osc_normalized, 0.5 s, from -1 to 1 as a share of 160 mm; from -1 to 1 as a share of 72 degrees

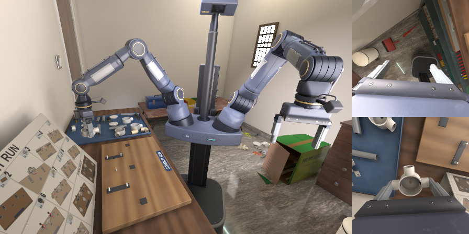R 393 -555 106, 0 0 -100, 61 80 -1, 93. L 485 299 236, 0 0 -100, 0 -100 0, 110. Base. Camera 1002 16 478, -91 -19 -36, -22 98 4

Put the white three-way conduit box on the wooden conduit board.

[0.379, 0.638, 0.022, 0.001, 0.000, -0.098, -0.52, 0.000, 0.002, -0.001, 0.000, 0.000, 0.000, -1.00, 0.000, 0.000, 0.000]
